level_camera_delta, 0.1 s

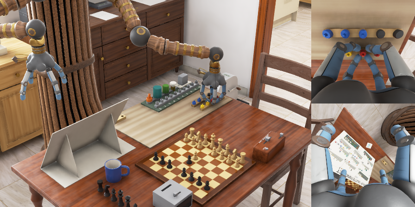R -509 953 1826, 0 100 0, 70 0 72, 195, tips 0 -110 179, 109 0 179, 0 109 179, -109 0 179. L 315 1257 2252, 0 100 0, -1 0 100, 26, tips 0 24 178, 24 1 177, -1 -22 177, -21 -1 178. Base. Camera 2042, 0 49 87, 100 1 0

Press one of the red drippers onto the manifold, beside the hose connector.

R500500500500500500500t500500500i500500500m500500500r500500500 L500502500500500500484t500496498i494499497m501506497r507501496 B500500500
